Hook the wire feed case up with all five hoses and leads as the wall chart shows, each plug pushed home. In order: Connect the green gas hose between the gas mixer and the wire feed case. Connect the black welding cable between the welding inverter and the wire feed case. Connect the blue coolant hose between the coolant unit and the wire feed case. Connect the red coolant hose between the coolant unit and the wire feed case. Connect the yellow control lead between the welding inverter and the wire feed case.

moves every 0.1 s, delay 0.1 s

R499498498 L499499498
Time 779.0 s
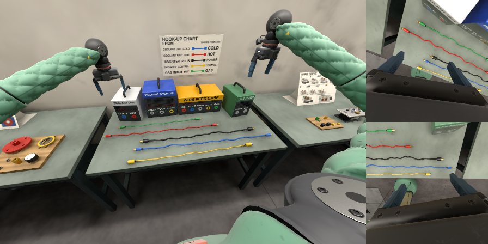C540 R601562419500600500593500538110e669558325 L400585414500600500593500538110e345557303 E478540

B500497497
B499490491
L502498499 B497480482
B495471474
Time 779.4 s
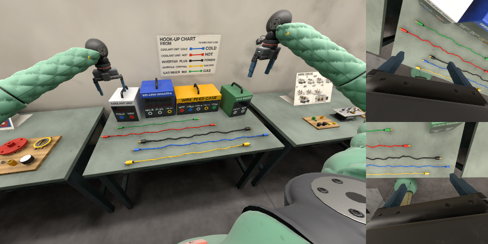C540 R601561419500600500593500538110e669558327 L401586414500600500593500538110e345557302 E478540

B494464467
B493459462
L501498499 B492456459
B492455458
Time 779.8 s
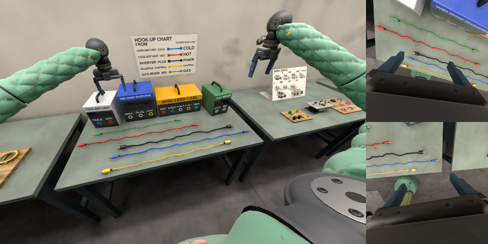C540 R601562419500600500593500538110e665558327 L401585414500600500593500538110e342557299 E478540

B493459462
B494463465
B496471472
B497479480
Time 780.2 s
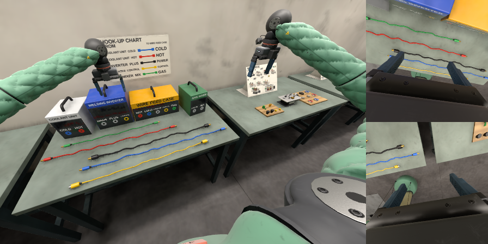C540 R600562419500600500593500538110e664558327 L400585414499600500593501538110e341557300 E478540

B498489490
hold
hold
hold
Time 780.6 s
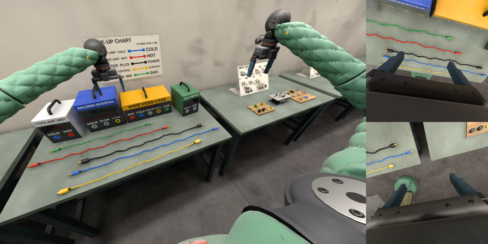C540 R599561419500600500593500538110e667558326 L399585414500600500593500538110e343557302 E478540

hold
hold
hold
hold
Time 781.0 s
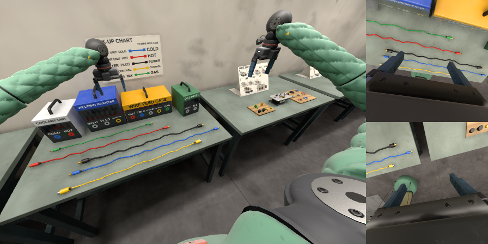C540 R601562419500600500593500538110e669558325 L401585414500600500593500538110e345557303 E478540

hold
hold
R499498498
E512500
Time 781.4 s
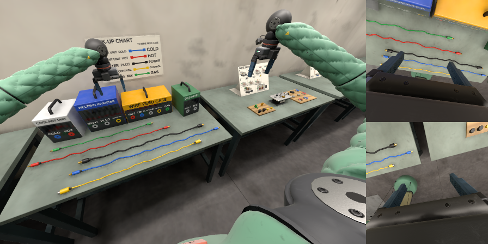C540 R600562419500600500593500538110e669558326 L400585414500600500593500538110e345557303 E478540

E538500
E568500
E587500
E584500
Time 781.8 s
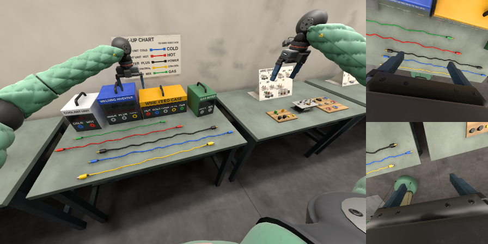C540 R632562399500600500598500521110e683558295 L434585429500600500598500521110e360557328 E488540

E561500
hold
hold
hold
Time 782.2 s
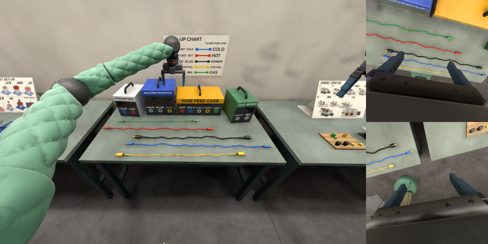C540 R670562360500600500600500496110e693558246 L486585439500600500600500496110e390557360 E502540

hold
hold
hold
R489503504501503499460 L492502498501497501460e500493500
R479510511502506498460 L484507498502494501460e493489498
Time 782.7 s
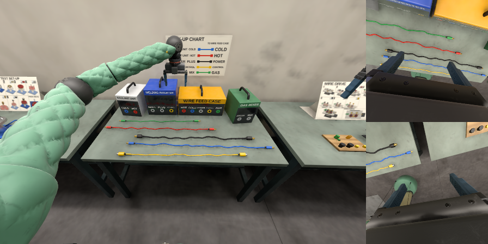C540 R671562359500600500600500494110e693558245 L488585439500600500600500495110e391557361 E503540

R469516517502508497460 L475510499502491502460e488496495
R462519521503510497460 L470515499502489503460e488503495
R458522525503512497461e492515535 L468516498503488503460e486508495
R459523524503512497500e491514535 L468517498504488503473e485509494
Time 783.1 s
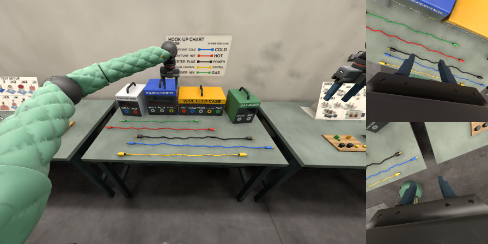C540 R657570367504600503598496481044e692563253 L477591439495600503599504510049e383554358 E503540

R460521523504512497500e490511536 L467516498504487503500
R460522523503512497500e489510537 L467515497503487503500
R459522523503512497500e487513539 L467516497503487503500
R458522524504512497500e486510539 L467517498503487503500
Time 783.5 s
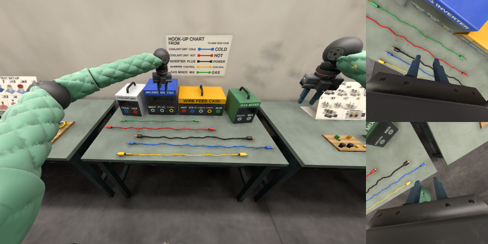C540 R641580378510599506593493463032e689566266 L464599438490599507595508529033e373557353 E503540

R457524524504512496500e484510541 L466518498504487504500
R458522524504512496500e481508544 L466517499504487504500
R459522524503512497500e480507543 L467516499503487503500
R460521523503512497500e479507542 L467516499503487503500
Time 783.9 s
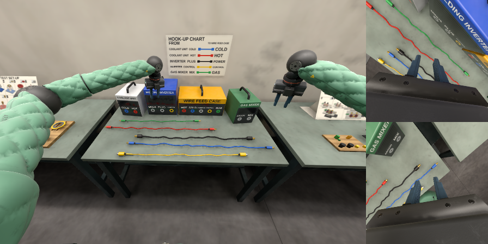C540 R623591389517598508584490446032e683569281 L450607438483598510587510548033e366560348 E503540

R459523523504512497500e477503543 L467517500503487503500
R458523523504511497500e475504543 L466517500504487503500
R459520523503511497500e473497544 L467516501504487503500
R458523523503512496500e470501545 L466517501503487504500
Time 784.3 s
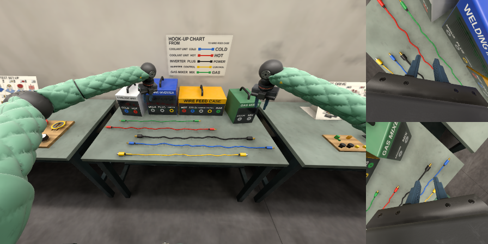C540 R606601399523597509573489432032e675570297 L436614438477597511576511564033e359562343 E503540

R458521524504512496500e468501544 L467517502503487504500
R459522523504512497500e466501543 L467516502504487503500
R458522524504512497500e463502543 L466516502504487503500
R459522523504512497500e461497543 L467517503503487504500
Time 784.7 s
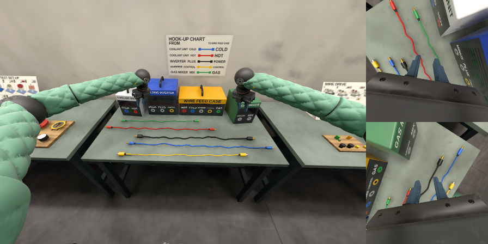C540 R589612410530595509558489419032e664569314 L422622439470595510561511578033e355565339 E503540

R458523523504512497500e458499542 L467516504503487504500
R460522523503512497500e456500540 L468516504504487503500
R459523523503512497500e452500540 L468515504504487503500
R460521523504511496500e452504536 L469517503503487504500
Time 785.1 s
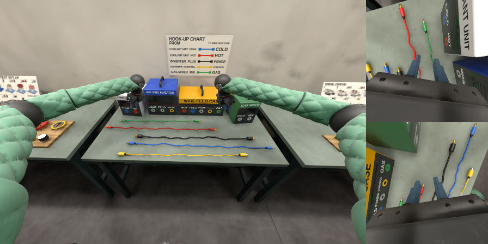C540 R571623420536593507542490410032e648568330 L408630442464593508544510589033e352568336 E503540

R460521522504511496500 L469516504504487504500
R460522522504512497500 L469515504504487504500
R460523522504512497500e442509532 L469515504504487503500
R460523523504512497500e442501529 L470516504504487503500
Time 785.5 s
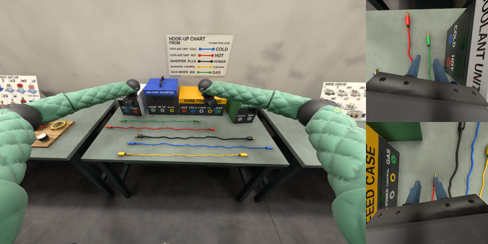C540 R554632430543590504524493403032e629570343 L395638444457590504525507597033e351570334 E503540

R460522523504512497500e438506527 L471518503503487504500
R463523521503511497500 L474519502503488504500
R466527519503511497500 L477519501504489504500
R471527516504510498500 L481518500503490503500
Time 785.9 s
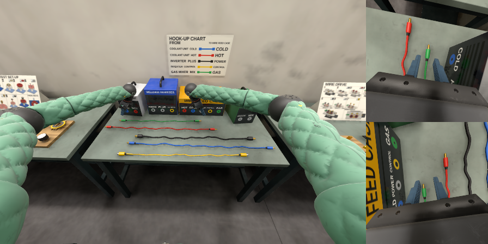C540 R537643440548588500506497400032e606572354 L383647445453588500506503600033e351574333 E503540

R479523511503508498500 L487513500502492502500
R488517506502505499500 L492508499502494502500
R495509502 L496503498
R500502500501501500500
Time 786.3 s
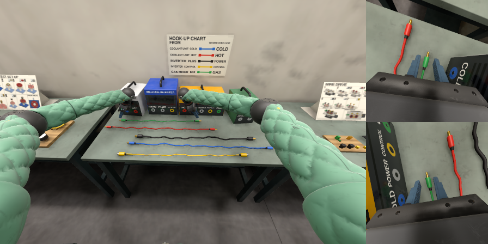C540 R529653445550586498496500400032e590578357 L377653445450587497495500600033e352577333 E503540

hold
hold
L501499499
hold
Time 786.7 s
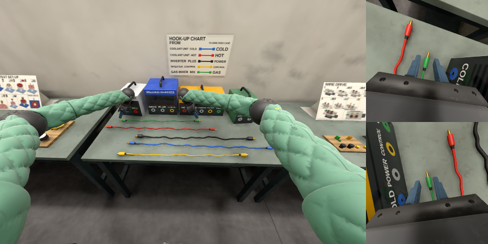C540 R529653445550586498495500400032e589579357 L377653446450587497495500600033e352577333 E503540

R501498498
hold
hold
hold
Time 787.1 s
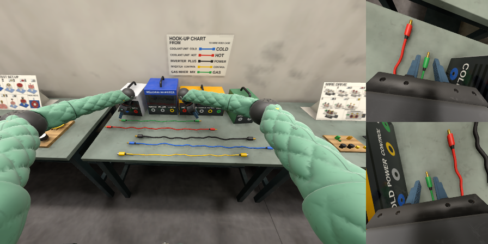C540 R529653445550586498495500400032e589578357 L377653445450587497495500600033e352577333 E503540

L502497499
R502497498 L502496499
L502496498
L502497498
hold
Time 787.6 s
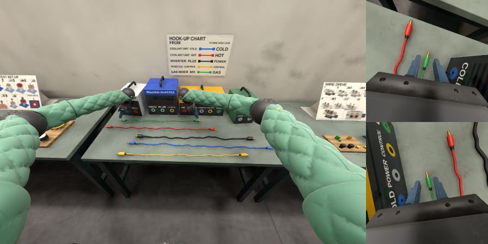C540 R529652445550586498495500400032e590578357 L377653445450587497495500600033e352577333 E503540

hold
R501509498500498500503 L502508500500502500503
R501519498500497501500 L503518501500505500500
R501522498500498501497 L502522501500504500500
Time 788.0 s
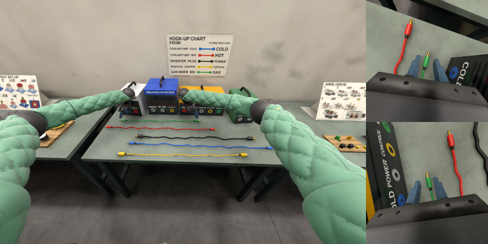C540 R529654445550586498496500400033e590579357 L378654446450587498496500600033e352577334 E503540

R501518499500499500500 L501517501500502500495
R501516498 L501515500
R501513498 L501513498
R501508498 L501507498
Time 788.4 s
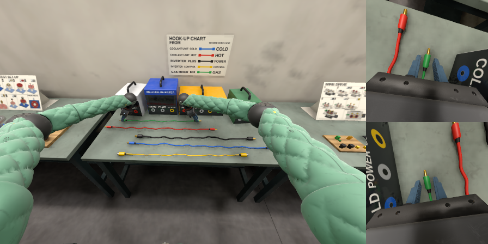C540 R529663445550587499498500400030e589583356 L378663446450587500500501600031e354581334 E503540

L501500499
hold
R500498499500500500469 L501498499501500500469
hold
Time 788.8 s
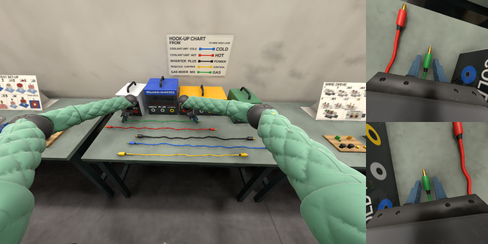C540 R529665444550587499498500400030e588584356 L378665446450587500500500600031e354582334 E503540

hold
hold
hold
hold
R500491499 L504487498
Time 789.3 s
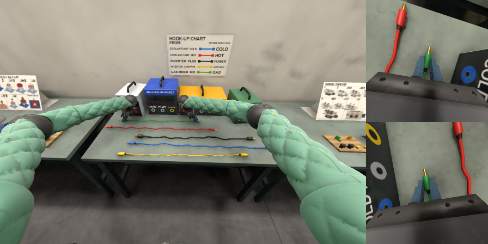C540 R529665445550587499498500400015e588584356 L378665446450587500500500600016e354582334 E503540

R500484499500499500500 L509475496500501500500
R502476498500497501500 L521466494500505500500
R505472496500494501500 L532465492500509500500
R510466497500490500500 L541463493500512500500
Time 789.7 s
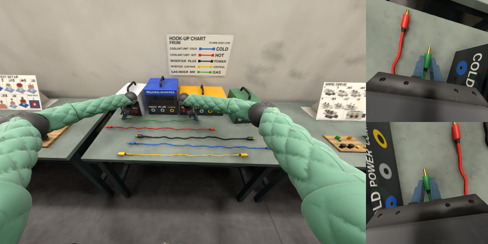C540 R529660444550587500500500400015e590581356 L382658445450587502503500600016e353579333 E503540

R513465497500488500500 L543464493499512500500
R515467496500488500500 L545469494499512500500
R517469494500487500500 L548473495500512500500
R521474492500487500500 L552479496500512500500
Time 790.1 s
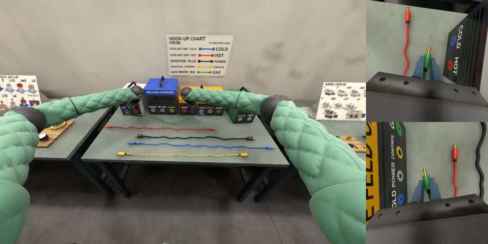C540 R534646444549587509517500401015e600572356 L400643443451587511521500598016e353573335 E503540

R524480490500487500500 L554484497500512500500
R528487488500487500500e530497488 L556492499500512500500
R531493487500487500500 L555498500500512500500
R533498485500487500500 L556500501500512500500
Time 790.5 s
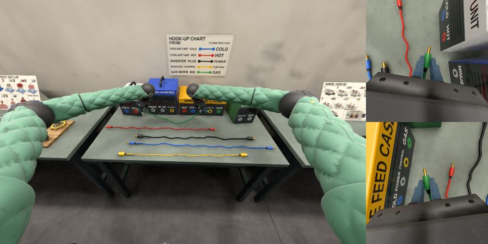C540 R543638440547586519536500407015e615566351 L422637442454586519538500592016e359571341 E503540

R533500484500487500500 L555500501500512500500
R534501484500487500500 L555500501500512499500
R535500484500487500500 L557500501500512499500
R533500484500487500500 L556500501501512500500
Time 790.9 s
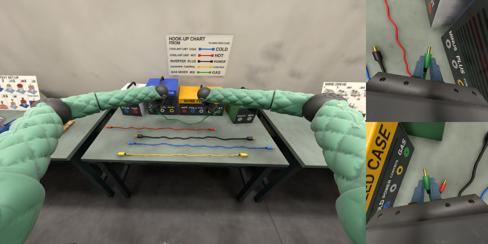C540 R557638434543586528554500416015e632564342 L446638443458586527554500584016e371573348 E503540

R533501485500487500500 L556500501501512500500
R535501486500487501500 L556500501500512499500
R535501488500487501500 L556500502500512499500
R535501489500487500500 L556501501500512500500
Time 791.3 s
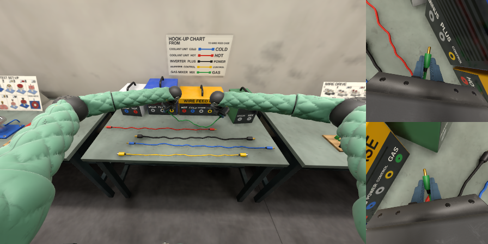C540 R571639428536586536570501428015e648562330 L469639444463586535568500573016e384573356 E503540

R534501490500487500500 L555501501501512500500
R535500492500487500500 L554501501501512500500
R535501493500487500500 L554500501500512499500
R535501495500487500500 L556500500500512499500
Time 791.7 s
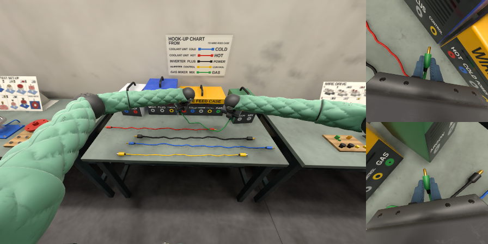C540 R586640424528586542582501443015e661561317 L493640445470586541580500560016e399574362 E503540

R535501496500486500500 L555500501500512499500
R534500497500486500500 L554501500500512500500
R535500498501487500500e515498479 L554501500500512500500e547507506
R535500500501487500500 L554500500501511500500e547508504
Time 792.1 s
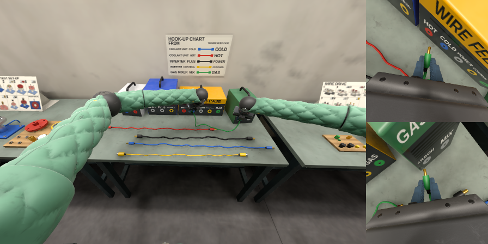C540 R602642423519586547592501461015e671561304 L517641446478586545590500544016e416574366 E503540

R535500501500487500500 L553500501501511499500e548508503
R536500501500487500500 L555500500500512499500e551507502
R535500500500487499500 L554501500500512499500e551508500
R533502500501487499500 L556500500501512500500
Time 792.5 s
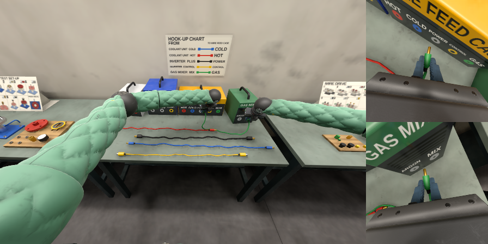C540 R617643423510586550598501480015e677559293 L540641447486586548596500529016e433575367 E503540

R528506501501487500500 L554500500501512500500
R518515502500488500500 L551503500501512499500
R508521503500488500500 L547510501500512499500
R501522504500490500500 L529521504500511500500
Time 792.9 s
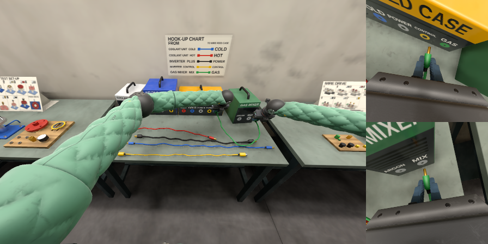C540 R629646425500586551600501499015e680559287 L564643447494586551599500511016e452576367 E503540

R498517505500493500500 L511527506501510499500
R496510507 L501523508501506499500
R497505506 L497514509
R499501503 L499504506500501500500
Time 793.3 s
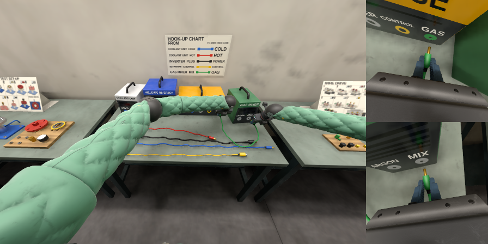C540 R629655427494586551600501510015e678562289 L572654450501586551600500497016e459581364 E503540

hold
R499498499
hold
L498499499
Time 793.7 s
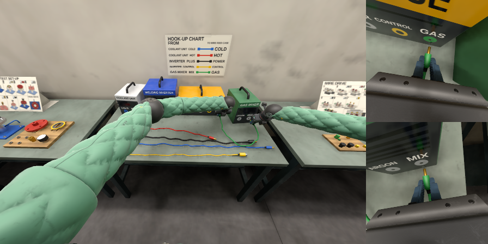C540 R629656428494586551600501510015e678563290 L572655452502586551600500496016e461581364 E503540

hold
hold
hold
hold
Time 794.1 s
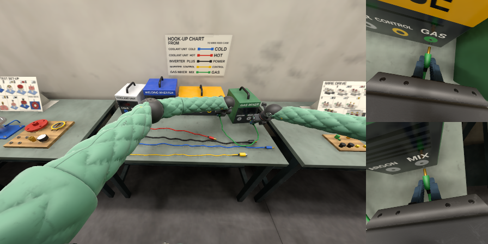C540 R629656428494586551600501510015e678563290 L572655452502586551600500497016e461582364 E503540

hold
R498497499
R497497499 L497498498
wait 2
R498498498
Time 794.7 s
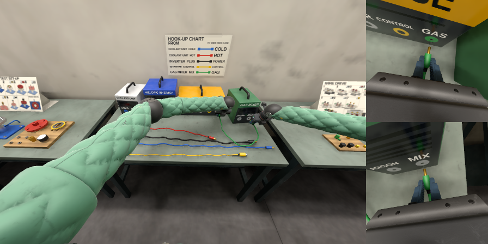C540 R629656428494586551600501510015e678563290 L572655451502586551600500497016e460582364 E503540

hold
R499498501 L499498501
R498497506500500499500 L499498506
R496497510 L499498510
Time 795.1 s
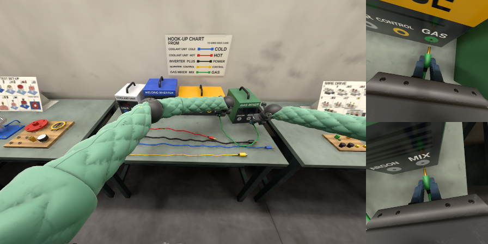C540 R629656429494586551600501510015e678563291 L572655452502586551600500497016e460582364 E503540

R496497512 L499498513
R498498511 L500498513
R498498510 L499497511
R498498509 L499498510
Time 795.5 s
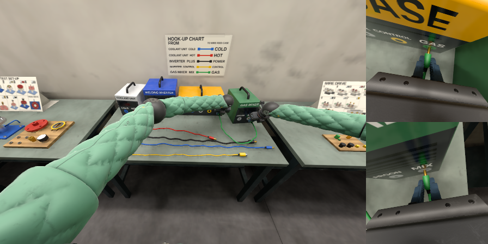C540 R628655434495586551600500509015e676563295 L572655457502586551600500497016e464581364 E503540

R498498506 L499498509
R498498504 L499498505
R498499505 L499498505
R498499506 L499498506
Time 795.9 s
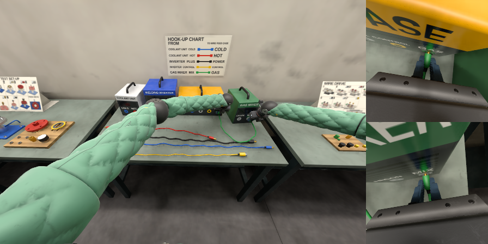C540 R628655436495586550600500509015e674563298 L572655460501587550600500497016e467582364 E503540

R498499506 L499499507
R498499506
R498499505 L498498505
R498499505 L498498506
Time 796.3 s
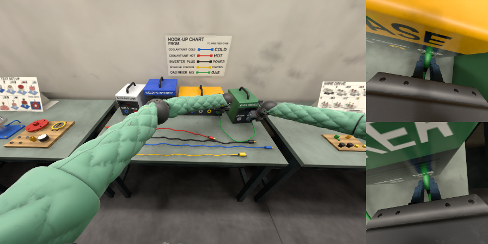C540 R628655437495586550600500509015e674564299 L572655462501587550600500497016e468582364 E503540

R498499506
L499498507
R498499507
L499499508
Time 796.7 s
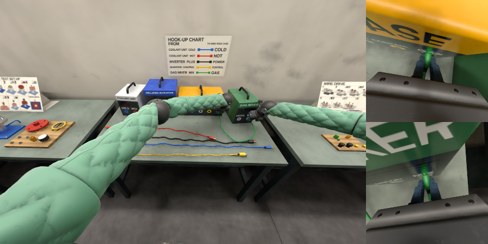C540 R628655438495587550600500509015e674564300 L572655462501587550600500497016e469582364 E503540

hold
L499499508502500499500
hold
hold
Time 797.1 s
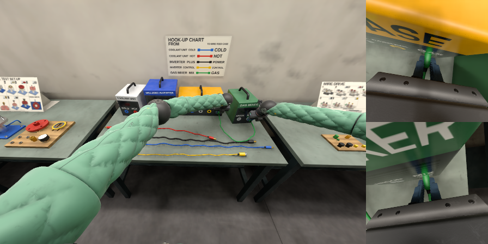C540 R628655439495587550600500509015e673564301 L572655463501587549600500497016e469582364 E503540

R498499504 L499499504
R498499501 L498499500
R498499499 L498499498
R498499497 L498499496
hold
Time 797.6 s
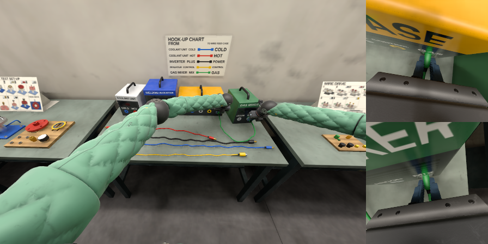C540 R628655437495586550600500509015e674564298 L572655461502586551600500497016e467582364 E503540

L498498496
hold
hold
L498498497
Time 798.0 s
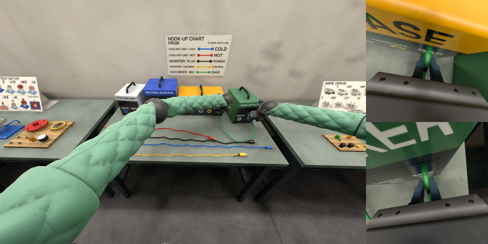C540 R627655436496586551600500509015e674564296 L572655460502586551600500497016e466581363 E503540

R498498498500499500516 L498498499500500500516
hold
R498498498500500500500
hold
R499497498 L499497497
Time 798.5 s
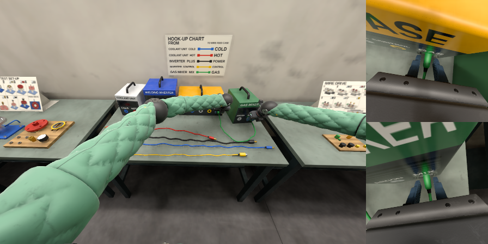C540 R627655436495586551600500509031e674564296 L572655460502586551600499496032e466581363 E503540

R500491494 L499489491
R501483489 L498478484500499500500
R501479486500503500500 L498469476500496500500
R500480485500507500500 L496467470499493500511
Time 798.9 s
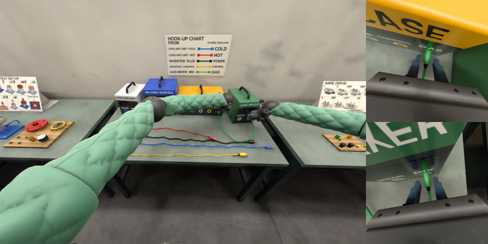C540 R628652434495586551600500509031e676562293 L572651457502586551600500497032e462579364 E503540

R501483485500511500500 L490467466499489500500
R502485486500514500500 L480470466500487500500
R502486487500515500500 L465481471500486500500
R502485486500516500500 L451492478499486501500e468505502
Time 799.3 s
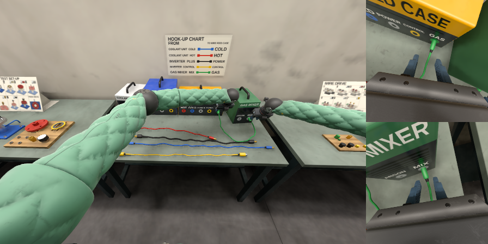C540 R629645428503586551600500494031e679560290 L568638444495586551599499512043e453571367 E503540

R501486486500516500500 L445500483499487501500
R501487485499516500500 L444503484499487500500
R500490484499516500500 L443502484499487500500
R498492484500515500511e496498508 L444502484499487500500
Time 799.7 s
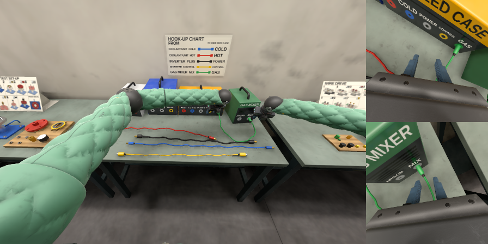C540 R630640422515586549595500470031e680559287 L546637436485586549595500531043e435571368 E503540

R497494484500516500500 L443502484500487500500
R495495485500516500500 L444503484500487500500
R493497485500516500500 L443503485499487501500
R492499484500516500500 L444503485499487501500e463509491
